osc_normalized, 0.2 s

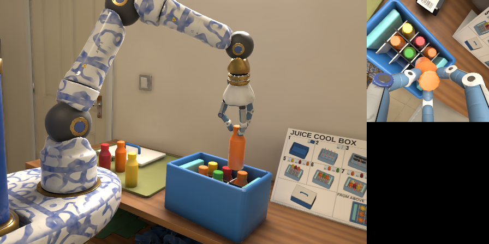R 416 -324 311, 32 3 -95, 13 -99 1, 28, tips 0 -20 146, 20 12 146, -19 11 146. Base. Camera -398 -620 493, 84 51 -20, 53 -85 6

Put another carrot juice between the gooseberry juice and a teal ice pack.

[0.006, -0.003, -0.121, 0.008, 0.063, 0.000, 0.82, 0.000, 0.000, 0.000, 0.000, 0.000, 0.000, 0.000, 0.000, 0.000, 0.000, 0.000, 0.000]
